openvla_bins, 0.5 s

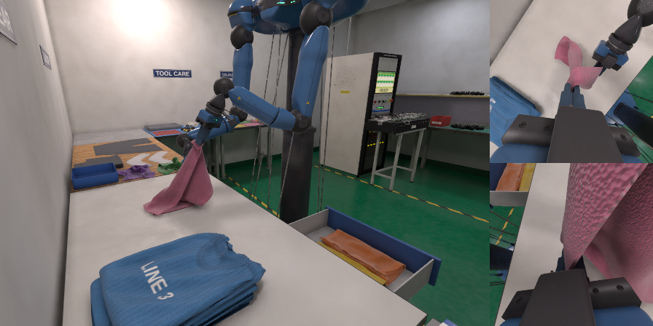R -191 80 1107, 43 84 -34, -73 10 -67, 8. L -174 -85 967, -44 83 34, 50 -9 86, 4. Base. Camera 1278, -1 -96 -29

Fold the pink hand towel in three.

96 83 121 139 139 167 15 120 107 99 102 141 133 0 128 128 128
